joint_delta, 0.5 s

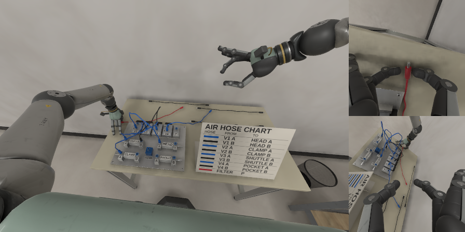R joints 113 63 -91 106 -52 36 121, 558 -149 1314, 20 76 -62, 74 29 60, 30, tips 0 -24 145, 23 101 131, 0 23 147, -23 99 133. L joints 82 37 -122 44 -58 20 -65, 622 463 852, 0 0 -100, 99 17 0, 22, tips 0 21 129, 23 -103 129, 0 -19 130, -23 -102 130. Torso joints 831. Base. Head 6 49. Camera 133 8 1554, 65 7 -76, 10 -99 0

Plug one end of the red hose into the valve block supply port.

R500500501501500499501501t500499500i500502498m500501499r500504496 L498498499496502501499490t500495500i500500500m500505500r500499499 B500500500 E500499
